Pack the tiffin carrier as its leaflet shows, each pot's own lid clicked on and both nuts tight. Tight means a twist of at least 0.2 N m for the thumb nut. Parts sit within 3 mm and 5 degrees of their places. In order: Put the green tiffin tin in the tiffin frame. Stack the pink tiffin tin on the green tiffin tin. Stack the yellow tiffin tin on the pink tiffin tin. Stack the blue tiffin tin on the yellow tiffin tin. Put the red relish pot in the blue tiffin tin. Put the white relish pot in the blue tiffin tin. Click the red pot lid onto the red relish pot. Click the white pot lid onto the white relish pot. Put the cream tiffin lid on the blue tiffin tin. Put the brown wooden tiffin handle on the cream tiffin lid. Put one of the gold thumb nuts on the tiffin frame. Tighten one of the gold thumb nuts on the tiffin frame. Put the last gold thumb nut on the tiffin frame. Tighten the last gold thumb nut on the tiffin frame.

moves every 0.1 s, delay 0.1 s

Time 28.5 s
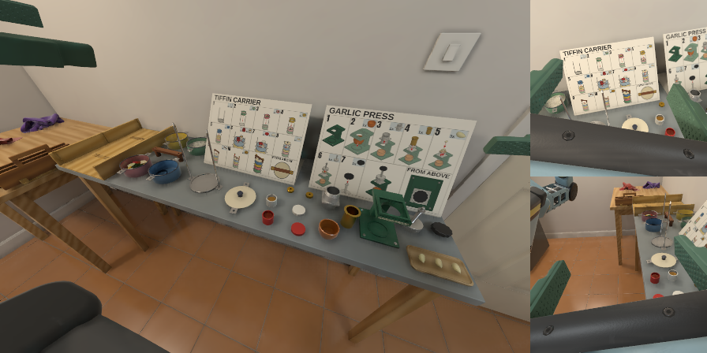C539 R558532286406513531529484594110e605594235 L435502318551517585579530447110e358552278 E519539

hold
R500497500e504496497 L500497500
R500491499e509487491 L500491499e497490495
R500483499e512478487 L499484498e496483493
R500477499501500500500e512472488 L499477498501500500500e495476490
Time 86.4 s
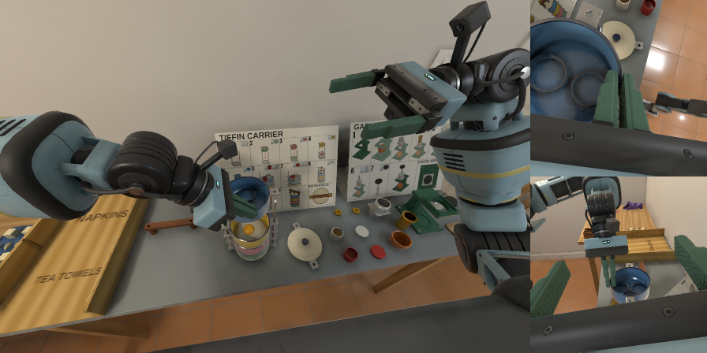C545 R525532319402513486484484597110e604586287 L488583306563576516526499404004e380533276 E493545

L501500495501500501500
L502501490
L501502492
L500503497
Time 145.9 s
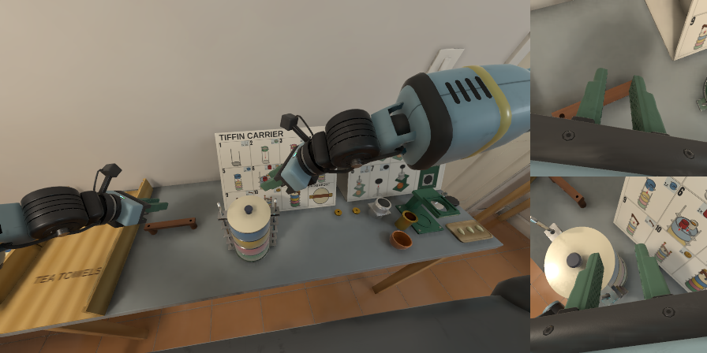C545 R499584330442575531546500589035e601517294 L417608331532572562590498456025e354546239 E493545

R541520518501504501500 L493504498500517500500
R541522515500504501500 L493505499500517500500
R542523514500503501500e529528482 L493505499501517499504
R543524513500503501500 L493506498501518499500
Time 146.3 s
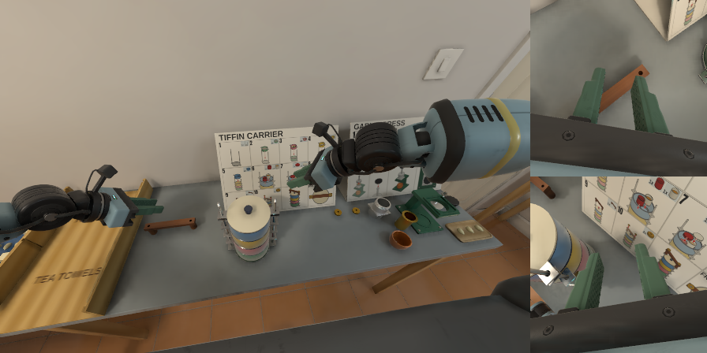C545 R517593338442574534551500586035e614528288 L414610330546572552576499435029e354546238 E493545

R544525512501503501500 L494506497500519500500
R530517509 L494505498500519500500
R512507503500501500500 L493505498501518499504
L492506498501518499500
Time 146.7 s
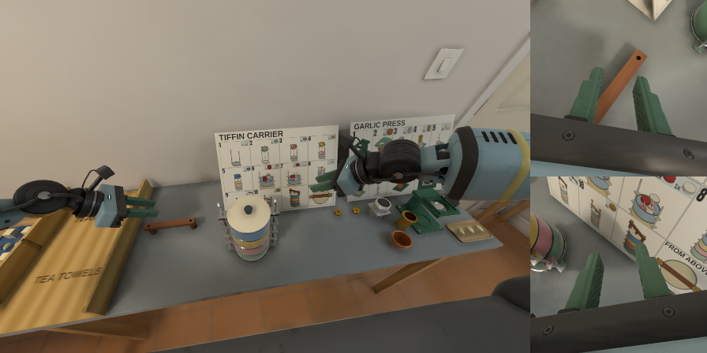C545 R533603343442573537554500584035e624537279 L411613329559571538555499417033e354550240 E493545

R499500500 L493507497500518499500
L495506497500519499500
L497507498501519500503
L500513499501514500500
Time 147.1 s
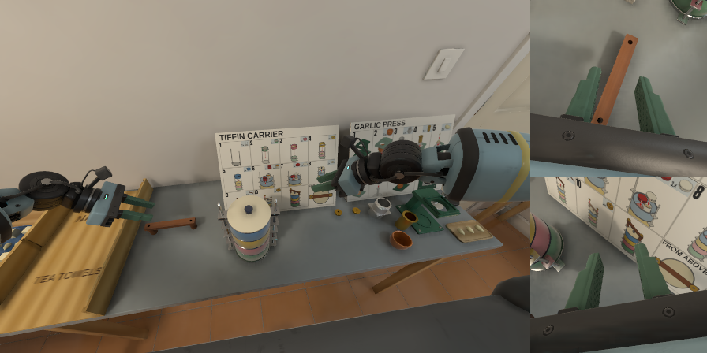C545 R534603343443573537554500584035e624537279 L408615328568570521531499405037e357554245 E493545

L504522500500509500500
L504519500500505500500
L502509500
hold
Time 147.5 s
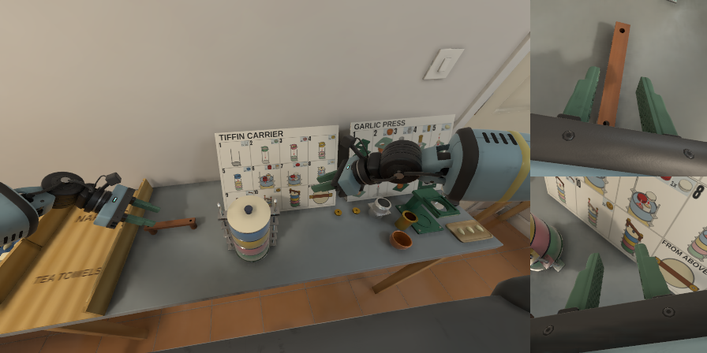C545 R534603343443573537554500584035e624537279 L409622328571569511515500401040e360558251 E493545

hold
L506510502
L512521503500499500500
L514524502
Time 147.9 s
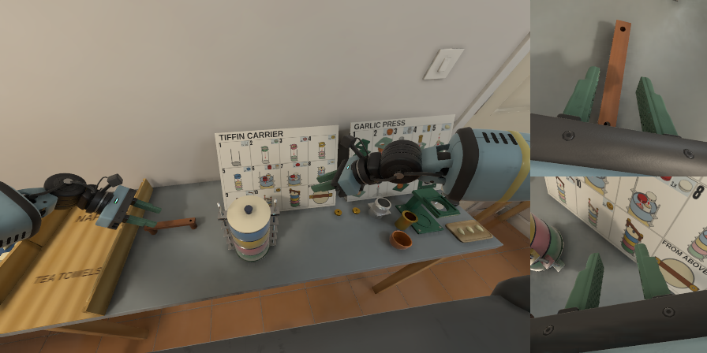C545 R534603343443573537554500584035e624537279 L410624329571570511515500401040e360559252 E493545

L511519502
L510516502
L507512501
L504507501
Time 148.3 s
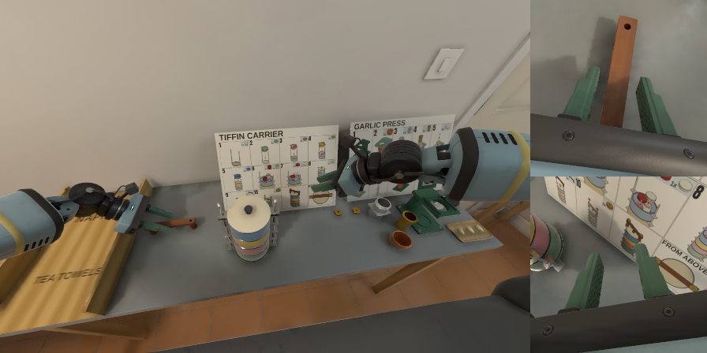C545 R534603343443573537554500584035e624537279 L415633329571570511516500401040e363563255 E493545

hold
L500500500
L500500499500500500460
hold
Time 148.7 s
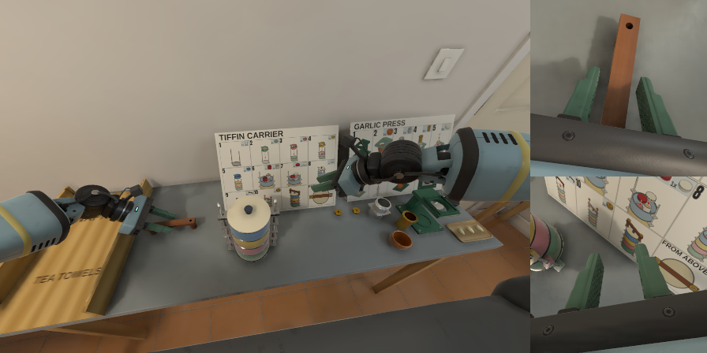C545 R534603343443573537554500584035e624537279 L416635330571570511516500401040e364564255 E493545

hold
hold
hold
hold
L500494500
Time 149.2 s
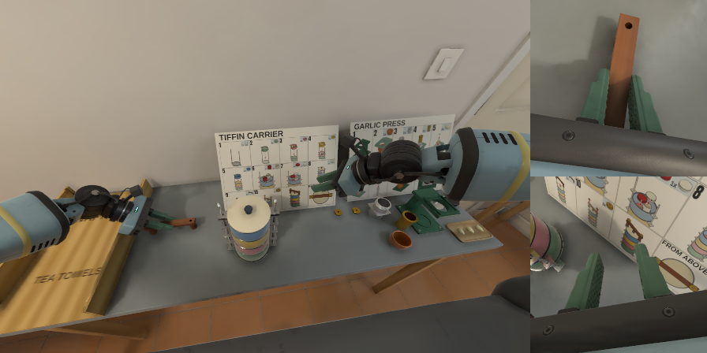C545 R534603343443573537554500584035e624537279 L416635329571570511516500401021e363564255 E493545

L500485500
L500470501
L500461501e493479494
L500472500
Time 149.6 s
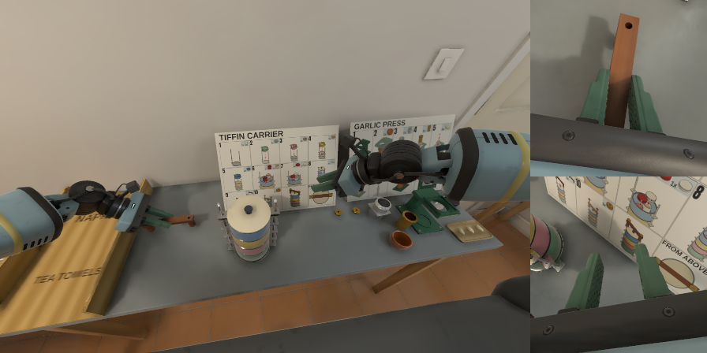C545 R534603343443573537554500584035e624537279 L416631329571570511516500401021e362561254 E493545

L500491499
L500500500
hold
hold
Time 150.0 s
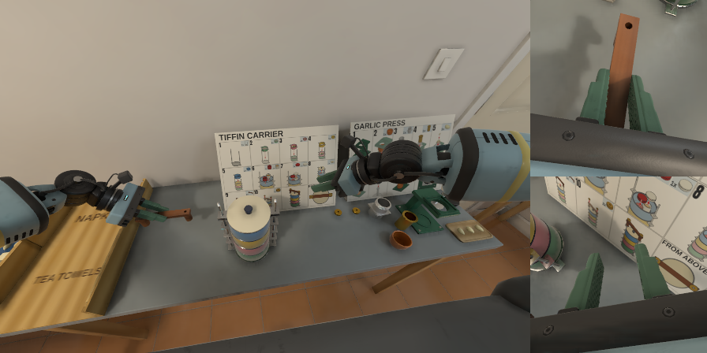C545 R534603343443573537554500584035e624537279 L416621329571570511516500401021e361557253 E493545

hold
L514483498
L528467495
L534460494500501500500
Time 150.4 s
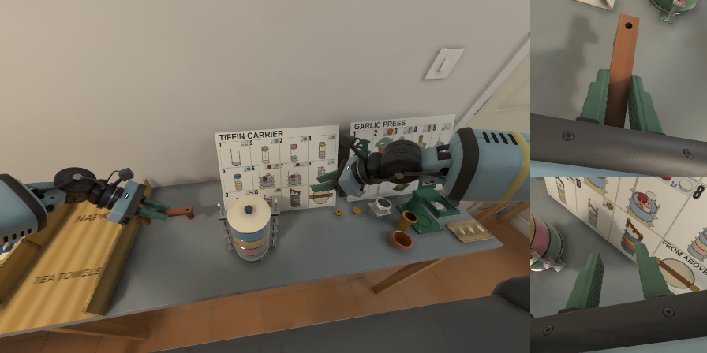C545 R534603343443573537554500584035e624537279 L421616329571569512516500401021e361556253 E493545

L534461493500501500500
L535461494500501500500
L535463494500502500500e505481509
L537464493e506480510
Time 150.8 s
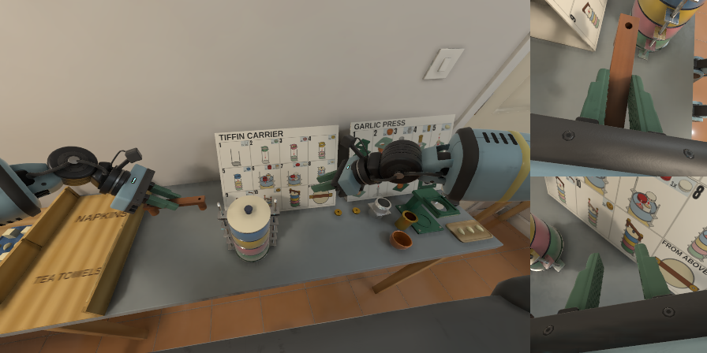C545 R534603343443573537554500584035e624537279 L433601326571570511515500401021e360549253 E493545

L538464493
L540466493500501499500
L541469493
L543473492500501500500
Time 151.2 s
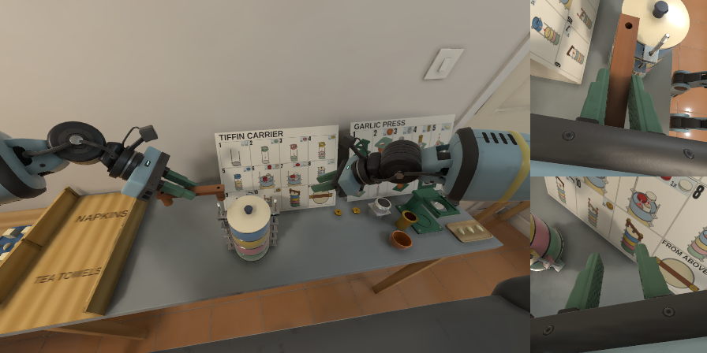C545 R534603343443573537554500584035e624537279 L452584323571569509513500401021e364541259 E493545

L544476492500501500500e519479520
L547479492500501500500
L548484491500501500500
L545493491
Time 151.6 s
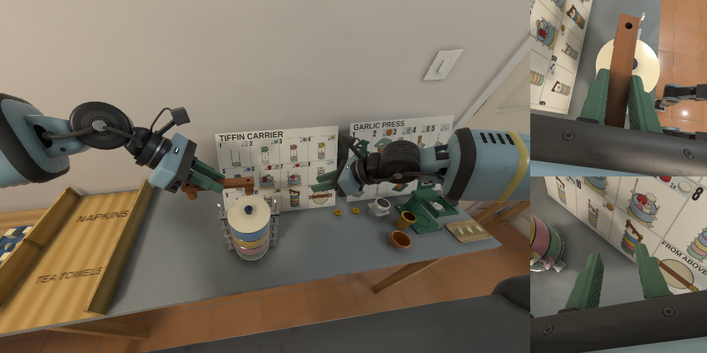C545 R534603343443573537554500584035e624537280 L470576320571570508511500401021e371533267 E493545

L538498493500501499500
L523501495
hold
hold
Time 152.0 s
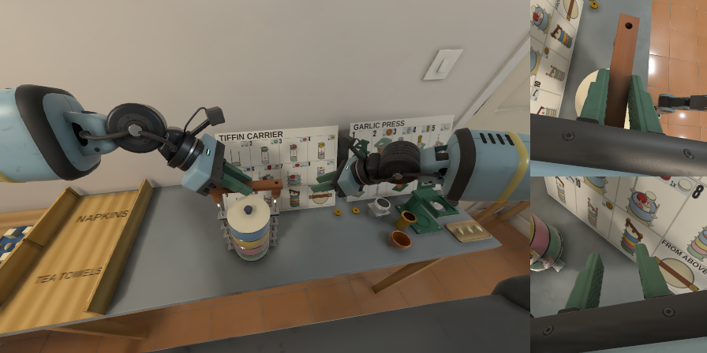C545 R534604343443573537554500584035e624537280 L486574317572569507510500400021e380530275 E493545

hold
hold
hold
L500501499
L500503497
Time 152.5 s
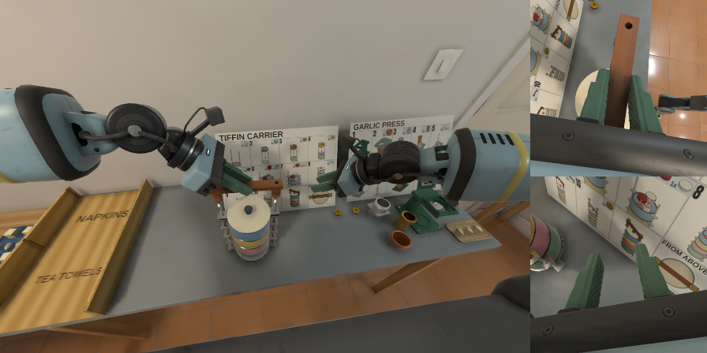C545 R534604343443573537554500584035e624537280 L485574317572569507510500400021e380530275 E493545

L500504497
L500504499
L500503500
L500503500e501497500
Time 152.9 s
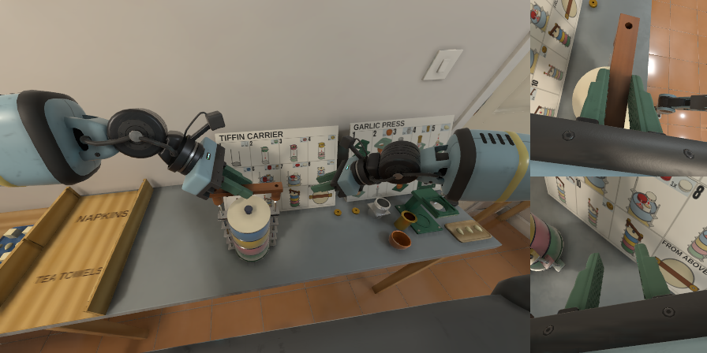C545 R534604343443573537554500584035e624537280 L486576316572569507510500400021e380530275 E493545

L500504500
L500505500
L500507500
L500507500
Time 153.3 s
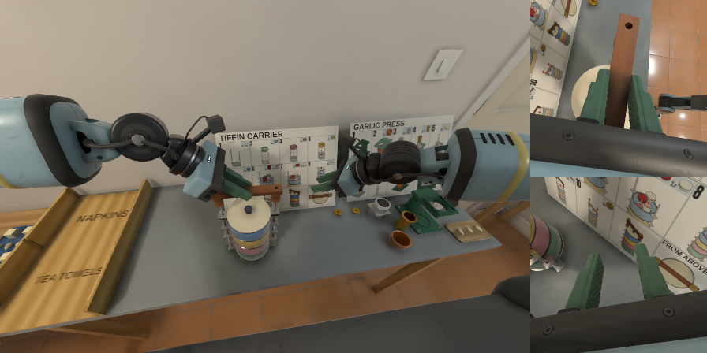C545 R534604343443573537554500584035e624537280 L486577316572569507510500400021e380530275 E493545

L500504500
hold
hold
L500504500
L500508500
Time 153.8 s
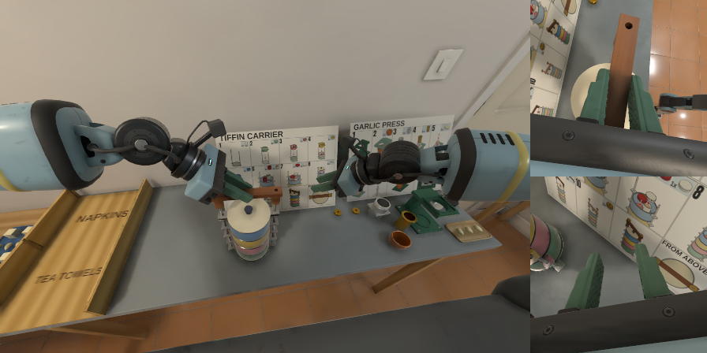C545 R534604343443573537554500584035e624537280 L486579316572569507510500400021e380531275 E493545

L499512500
L500515500500500502500
L501516500
L502513501
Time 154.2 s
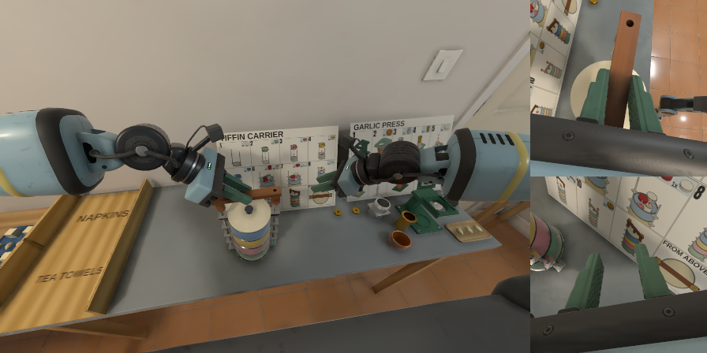C545 R534604343443573537554500584035e624538280 L485581317573568508510500401021e380533275 E493545

L501509500
L501510500
L501509501
L501506501
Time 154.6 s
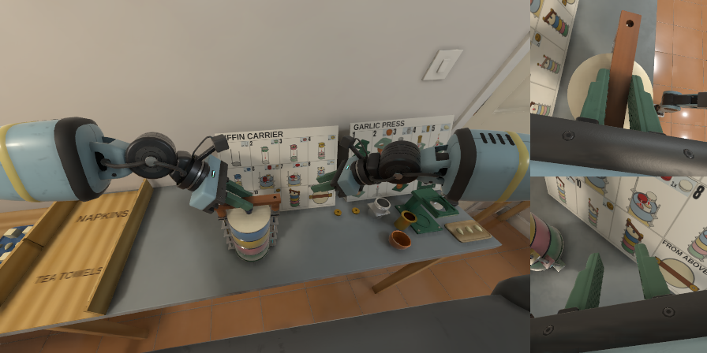C545 R534604343443573537554500584035e624537280 L485588316571570507510500401021e381534276 E493545

hold
hold
hold
L500502501500500502500
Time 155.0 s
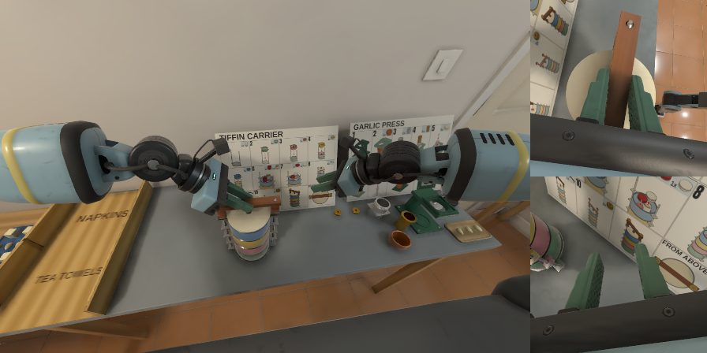C545 R534604343443573537554500584035e624538280 L485589316571570507510500401021e381535277 E493545

L500502501500500504500
L499502501500500503500
hold
hold
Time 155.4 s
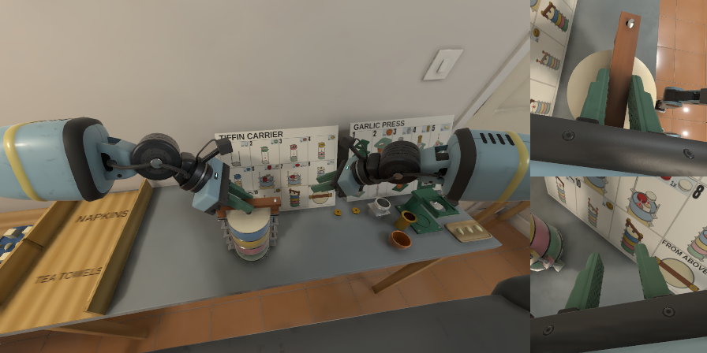C545 R534604343443573537554500584035e624537280 L485589316568573507510500400021e382533277 E493545

hold
R512506502499495494500 L500501501500500501513
R523512502498490489500 L499499500
R528515502497488487500 L494493500
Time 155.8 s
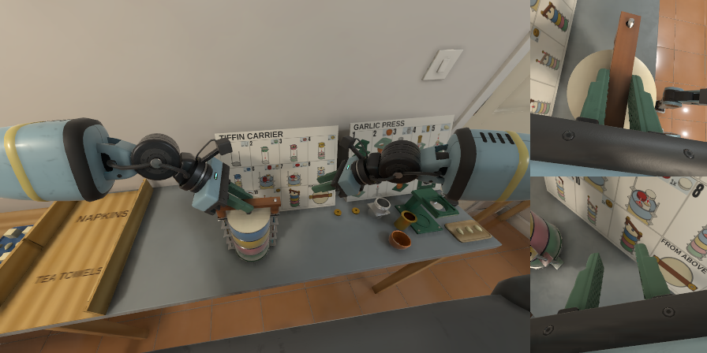C545 R535604343443574536553499585035e624537280 L485589316569572507510500401021e382533277 E493545

R528515501497488487503 L488484499
R528514502497488487500 L478477497
R528514502497488486500 L468475496
R528514502497488486500 L459482496500500499500e472501471
